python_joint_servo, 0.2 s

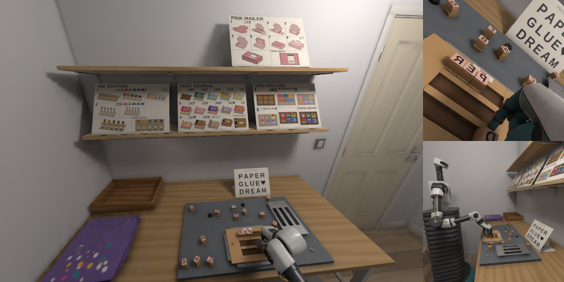R joints -6 30 108 17 -65 21, 425 -379 63, 0 0 -100, 98 -18 0, 14, tips 15 26 124, 16 65 126, 7 45 63, -10 42 56, -22 41 51. Torso joints 456. Base. Camera 80 -29 757, 90 -24 -37, -26 -96 0
arm.servo_j([-0.099, 0.517, 1.888, 0.300, -1.140, 0.364])
arm.gripper.move(0.014)
arm.move_thumb(0.015, 0.026, 0.124)
arm.move_index(0.016, 0.065, 0.126)
arm.move_middle(0.007, 0.045, 0.063)
arm.move_ring(-0.010, 0.042, 0.056)
arm.move_little(-0.022, 0.041, 0.051)
torso.move(0.456)
base.move(0.000, 0.000, 0.000)

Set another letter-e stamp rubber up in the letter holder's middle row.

arm.servo_j([-0.096, 0.558, 1.926, 0.296, -1.187, 0.449])
arm.gripper.move(0.017)
arm.move_index(0.015, 0.069, 0.126)
arm.move_middle(0.007, 0.045, 0.068)
arm.move_ring(-0.010, 0.041, 0.062)
arm.move_little(-0.022, 0.040, 0.056)
